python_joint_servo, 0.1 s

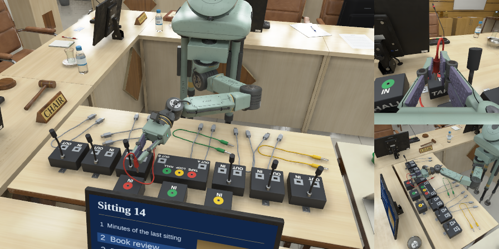R joints -46 102 82 102 147 45 -72, 950 -123 146, 95 -26 -18, -27 -96 0, 13. Torso joints 432. Base. Camera 1645 162 827, -79 -14 -60, -19 98 1
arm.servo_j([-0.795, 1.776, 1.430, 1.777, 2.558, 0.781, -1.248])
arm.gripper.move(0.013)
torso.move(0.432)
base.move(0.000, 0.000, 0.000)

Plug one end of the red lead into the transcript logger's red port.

arm.servo_j([-0.751, 1.780, 1.486, 1.632, 2.467, 0.558, -1.136])
arm.gripper.move(0.000)
